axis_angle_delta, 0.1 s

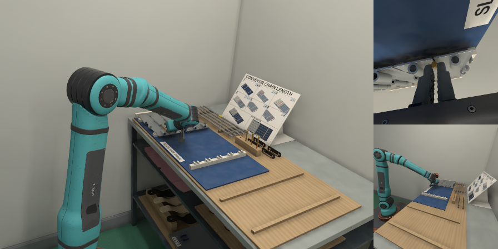R 401 604 55, -29 71 -65, -92 -39 -1, 7. Camera 266 -774 705, 14 90 -40, 99 -13 7

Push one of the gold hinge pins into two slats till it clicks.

position: -0.3 0.7 -0.3; rotation: 0.83 0.56 0.00 0.4; gripper: 0.0
